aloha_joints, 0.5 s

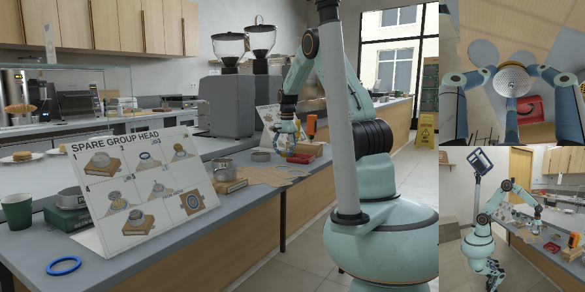R joints 28 22 99 6 50 -1, 427 -234 88, 1 -1 -100, 86 -50 1, 52, tips 0 -34 146, 30 17 147, -30 17 146. Torso joints 244. Base. Camera -463 925 400, 75 -63 -19, -65 -76 -3
[0.491, 0.385, 1.736, 0.100, 0.867, -0.023, 0.37, 0.000, -0.034, 0.146, 0.030, 0.017, 0.147, -0.030, 0.017, 0.146, 0.244, 0.000, 0.000, 0.000]

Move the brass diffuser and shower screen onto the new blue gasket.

[0.490, 0.382, 1.736, 0.098, 0.869, -0.020, 0.26, 0.000, -0.020, 0.141, 0.014, 0.006, 0.141, -0.013, 0.006, 0.140, 0.244, -0.016, 0.066, 0.001]
